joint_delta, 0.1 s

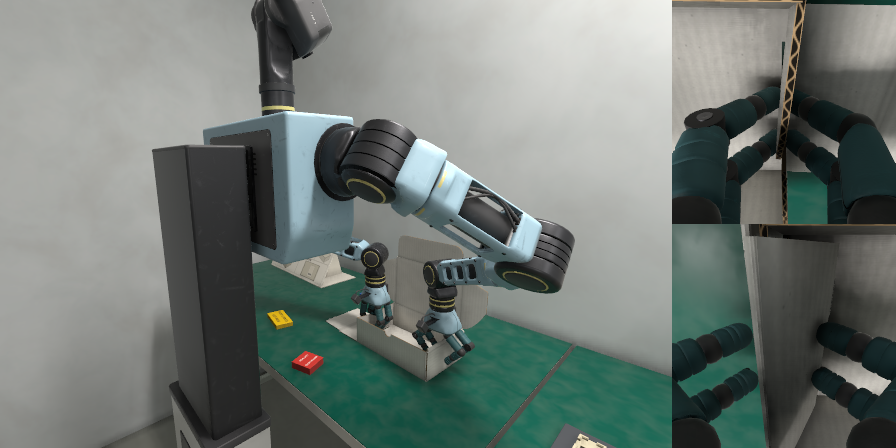R joints 52 38 -92 96 55 -72 -24, 395 -152 847, 1 -5 -100, 2 100 -5, 38, tips 19 -27 111, 19 28 112, -19 28 112, -19 -27 111. L joints 44 26 -82 89 48 -77 -26, 401 77 844, 3 0 -100, 2 100 0, 0, tips 18 5 130, 19 -8 130, -19 -6 130, -19 7 130. Torso joints 844. Base. Camera -298 -567 1337, 64 75 -19, 76 -65 -2

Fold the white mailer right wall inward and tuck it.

R500499501495503502495499i500500499m500501500r500499500 L500494499481502506491500t501477486i500534476m500533475r500467475 B500500500
